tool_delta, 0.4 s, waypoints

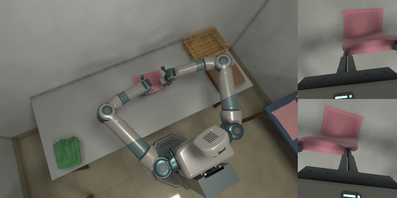R 169 1321 595, -6 99 12, 90 0 43, 4. L -5 1321 507, -6 99 12, 91 0 42, 4. Base. Camera 1519, 3 94 33, 100 -3 0

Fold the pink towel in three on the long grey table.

R415497559500498500496 L415498559500490500496 B500500500
